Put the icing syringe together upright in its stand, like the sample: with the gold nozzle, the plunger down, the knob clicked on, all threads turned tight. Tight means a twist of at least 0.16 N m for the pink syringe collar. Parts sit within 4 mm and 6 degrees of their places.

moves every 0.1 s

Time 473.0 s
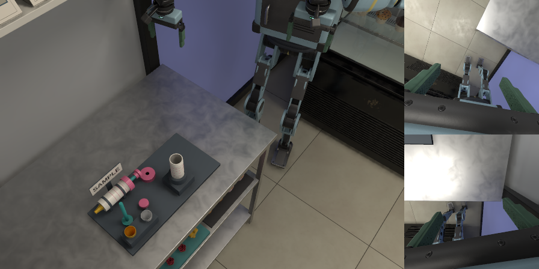C553 R467725524500600500411499545110e529639560 L583700488501600500411501545110e658659490

hold
B501501500
B503504500
B505508500
B508511500
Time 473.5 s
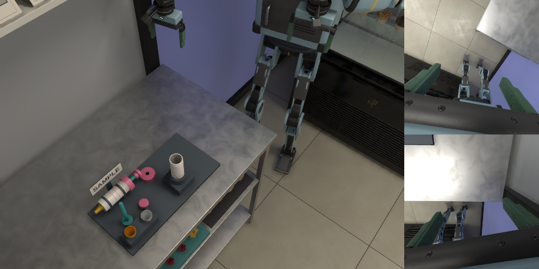C553 R468725523500600500411500545110e530639558 L584700486501600500411501545110e659659488

B511515500
B514519500
B516522500
B518525500
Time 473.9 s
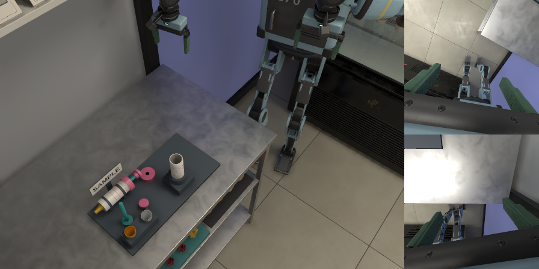C553 R472725514500600500411500545110e534639549 L588700477501600500411501545110e664659479

B520528500
B522530500
B523532500
B524534500
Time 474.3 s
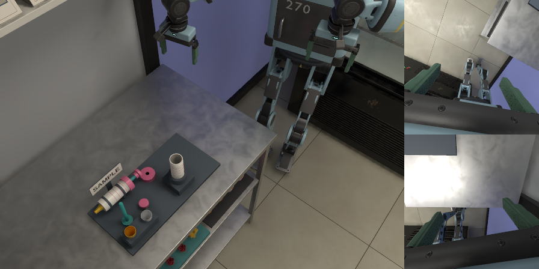C553 R480725500500600500411499545110e541639535 L596700463501600500411501545110e671659465

B526536500
B527537501
B528538501
B528539500
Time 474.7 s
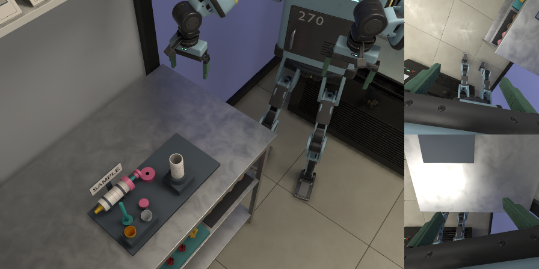C553 R489725482500600500411499545110e551639517 L605700445501600500411501545110e680659447

B528539500
B527538500
B527537500
B526536500
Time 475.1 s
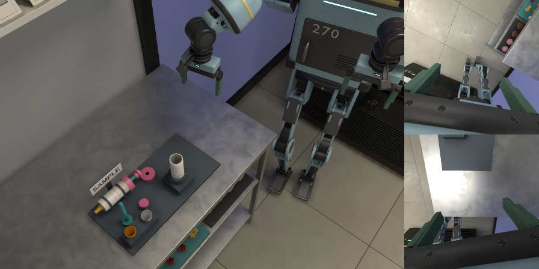C553 R499725463500600500411499545110e560639499 L615700427501600500411501545110e690659429

B525535500
B524533500
B523531500
B521529500
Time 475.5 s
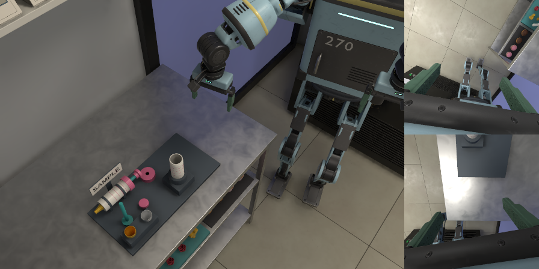C553 R507725447500600501411499545110e568639483 L623700411501600500411501545110e698659413

B518526500
B516523500
B514520500
B512516500
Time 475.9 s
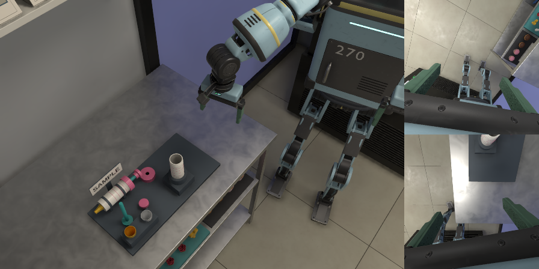C553 R513725436499600501411499545110e574639472 L629700400501600500411501545110e704659402

B510513500
B507509500
B504505500
hold
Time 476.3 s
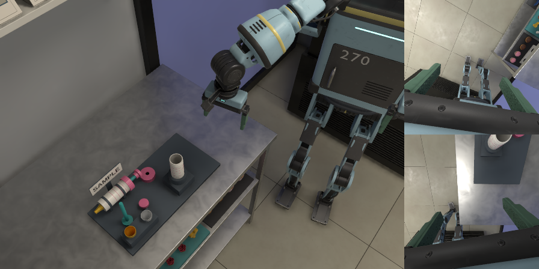C553 R515725431500600501411499545110e577639467 L632700394501600500411501545110e706659397

B501502497
B503505491
B507508485
B510510480
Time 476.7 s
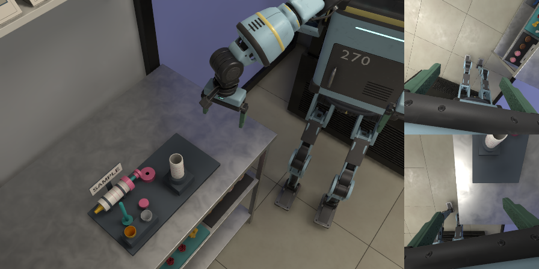C553 R514725433500600500412500547110e577639466 L630700394501600500412501547110e705659393

B512513475
B514515469
B516517463
B518520458
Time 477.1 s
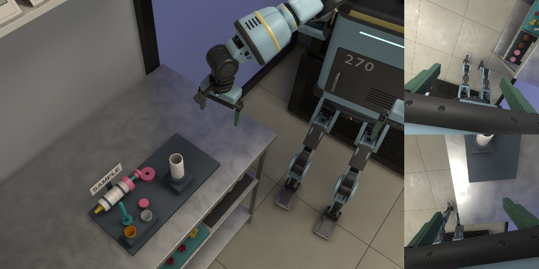C553 R511725437500600500416500555110e577639465 L623700387501600500416501555110e697659380

B521522454
B523524450
B525526446
B527528441
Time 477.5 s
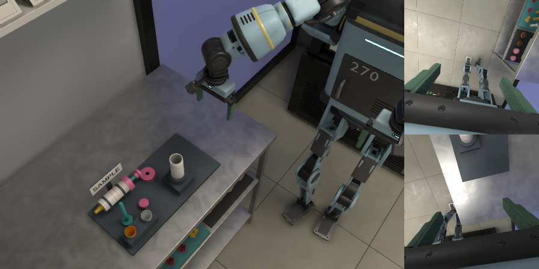C553 R508725444500600500426500567110e576639462 L610700378501600500426501567110e683659361

B529529437
B530531434
B532532431
B534533428
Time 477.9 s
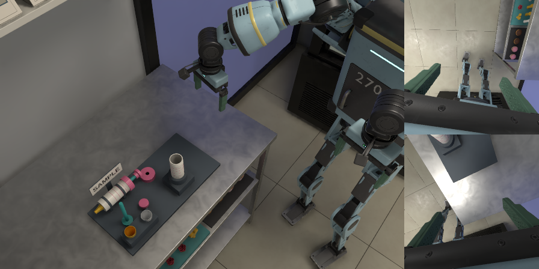C553 R504725455500600500440500580110e575639459 L592700370501600499440501580110e659659338

B535534426
B535535424
B536536423
B537537421
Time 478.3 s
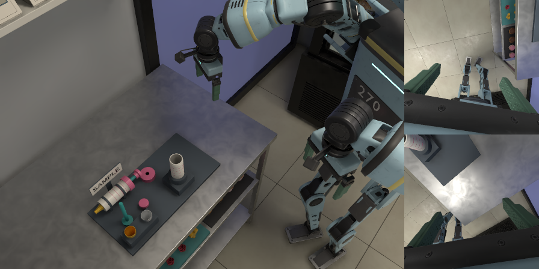C553 R503725468500600500460500592110e573639456 L569700366500600499460501592110e627659319

B537537420
B537537420
B537537420
B537537420
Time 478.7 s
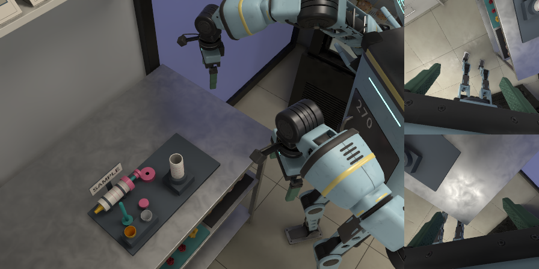C553 R504725480500600501481499598110e570639453 L547700366500600499481501598110e589659307

B537536421
B537536423
B536535424
B534534426
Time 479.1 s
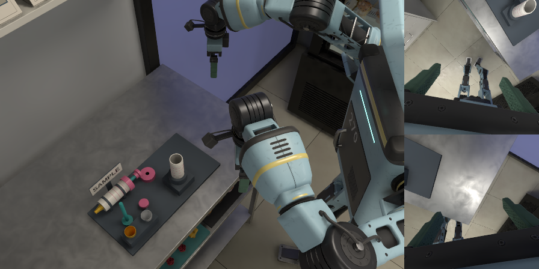C553 R510725494500600501507499600110e566639451 L520700373500600499508501600110e551659304

B533533428
B532533431
B531531434
B529529437
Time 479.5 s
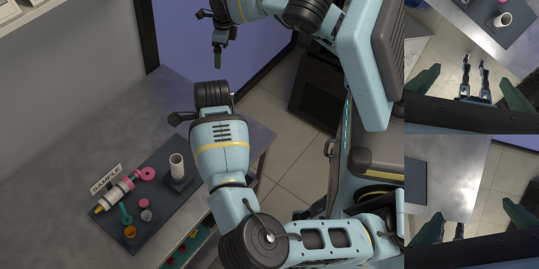C553 R516725503500600500526500597110e563639450 L504700382500600499526501597110e516659310

B527528441
B525526445
B523524449
B521522453
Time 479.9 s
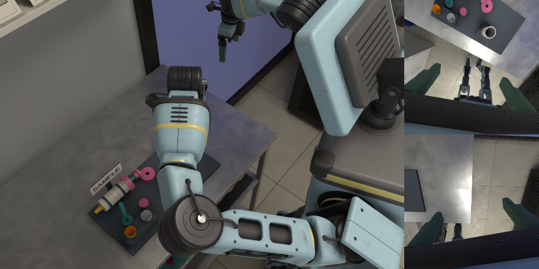C553 R524725511500600500544499590110e560639450 L488700395500600499544501590110e490659320

B519520458
B516518463
B514515469
B512513474
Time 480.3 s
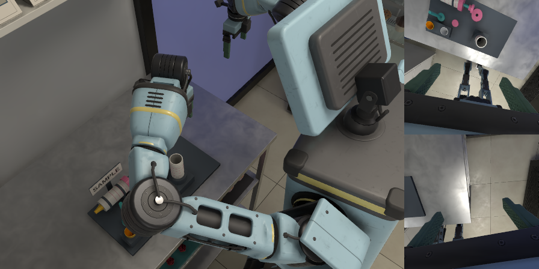C553 R529725515500600500554499584110e558639450 L480700403500600499554501584110e474659329

B509510479
B506507485
B504505491
B502502496
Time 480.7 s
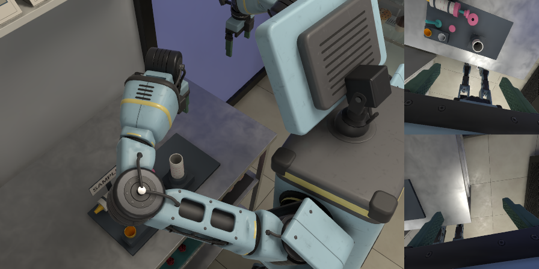C553 R531725516501600500558499581110e557639450 L477700407500600499558501581110e467659333

hold
hold
hold
hold
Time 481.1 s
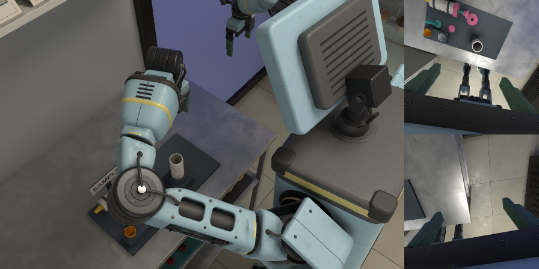C553 R532725517500600500558499581110e557639450 L477700408500600499559501581110e467659333

hold
R501505507502499503460e498503502 L496508495500499500460
R502511516504497506460e497506505 L491517489500499500460
R503519525507495509464e495510509 L485528481500498500460
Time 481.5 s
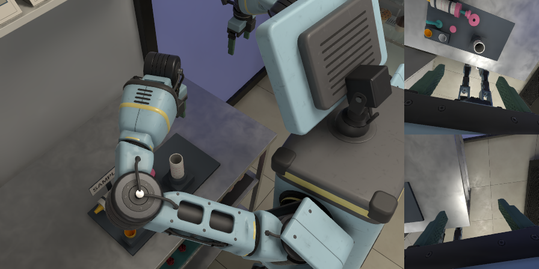C553 R532727520496600503557500582087e556640451 L475703405500600499558501582089e466661331

R503523532509494511500e495513513 L480536476500497500467
R505524533511492512500e497513516 L477541473500497500500
R505521533513490511500e501509517 L477541472500498500500
R506520530513490510500e503509519 L478542472500497500500
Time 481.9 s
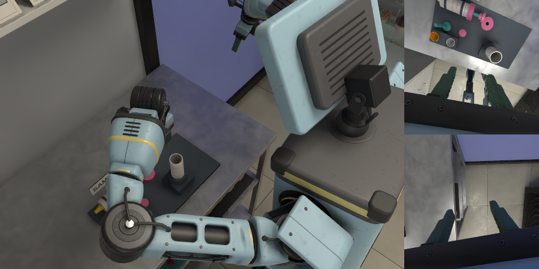C553 R534737534479596517547495588066e555645458 L466720394500600500555500584056e463670318

R506521527513490509500e503510520 L478543472500497500500
R505516526514489509500e505509518 L477540472501497500500
R505519522513488507500e501514518 L477543472500497500500
R505514521514488507500e498516514 L476541472500497501500
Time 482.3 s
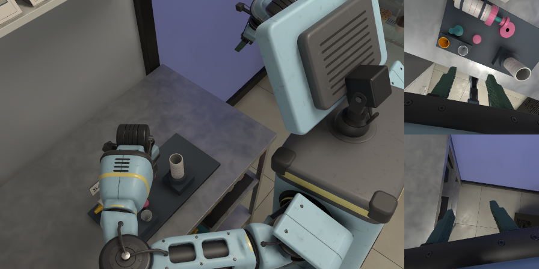C553 R536745545463588530533482593066e556650466 L456739382500600500551500586056e463680306

R506516517514488506500e493523511 L477544472500497500500
R505510516514488505500e490526506 L477541473500497500500
R505510515514487504500e488531505 L477541472500497500500
R505512513514487504500e487536505 L479542473500497500500
